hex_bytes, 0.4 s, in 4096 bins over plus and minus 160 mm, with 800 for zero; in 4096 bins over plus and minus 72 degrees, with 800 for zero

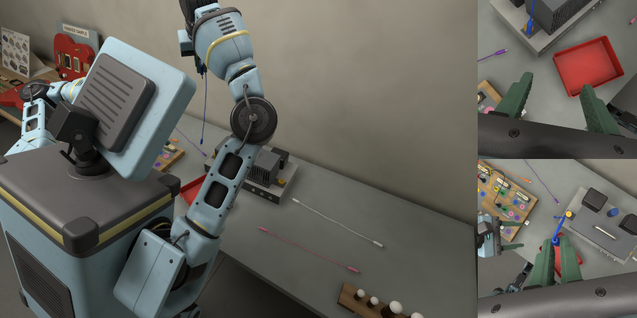R -116 325 734, -11 91 40, 97 1 24, 9. L -277 595 739, 58 81 4, 7 0 -100, 60. Base. Camera 864, -1 70 72, 100 1 0

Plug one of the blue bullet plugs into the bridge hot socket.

800800800800800800FFF8008008008008008007397A69CD87C
